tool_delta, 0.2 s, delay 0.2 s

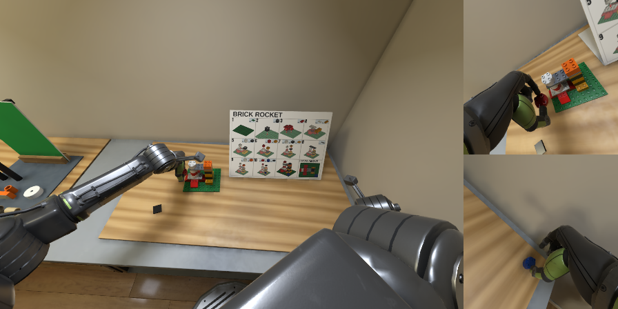R 433 576 219, -1 100 2, 99 1 13, 28, tips 15 17 124, 15 76 125, 7 43 74, -10 40 66, -21 39 60. L -189 528 410, 0 100 -1, 13 -1 -99, 16, tips 17 -25 107, 17 -67 108, 6 -45 63, -10 -41 57, -22 -41 51. Base. Head -31 46. Camera 662, 0 72 69, 100 0 0

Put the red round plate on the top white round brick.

R500500500500500500501t499501500i500500500m500500500r500500500l500500500 L529449487501500515485t500494497i501508497m500500500r500500500l500500500 E501500
